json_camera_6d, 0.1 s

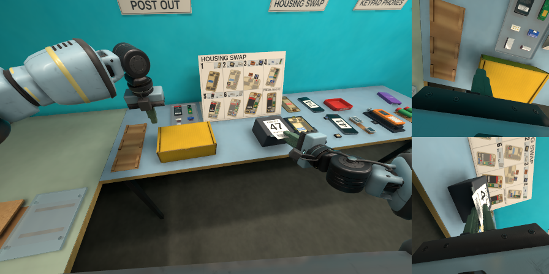R 305 -4 516, -18 -44 88, -6 -89 -46, 12. L -195 -66 517, -1 64 77, 98 -14 13, 0. Base. Head -3 47. Camera 1262, 0 -68 -73
{"right": {"position": [0.305, -0.004, 0.516], "rotation": [-0.983, 0.130, -0.133, -0.056, -0.888, -0.456], "gripper": 0.012}, "left": {"position": [-0.195, -0.066, 0.517], "rotation": [-0.189, -0.759, 0.623, 0.982, -0.137, 0.131], "gripper": 0.000}, "base": [0.000, 0.000, 0.000], "head": [-0.052, 0.819]}

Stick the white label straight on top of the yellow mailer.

{"right": {"position": [0.305, -0.004, 0.516], "rotation": [-0.983, 0.130, -0.132, -0.057, -0.888, -0.456], "gripper": 0.007}, "left": {"position": [-0.195, -0.066, 0.517], "rotation": [-0.189, -0.759, 0.623, 0.982, -0.137, 0.131], "gripper": 0.003}, "base": [0.000, 0.000, 0.000], "head": [-0.053, 0.819]}
